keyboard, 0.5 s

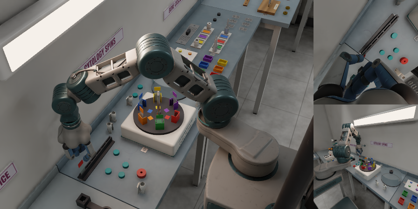R -267 939 728, 2 100 0, 86 -1 -51, 21, tips 0 -20 158, -23 0 96, 0 20 157, 16 0 128. Base. Camera 1055, -1 69 72, 100 1 0

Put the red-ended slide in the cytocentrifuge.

> a5 f6 s4 q3
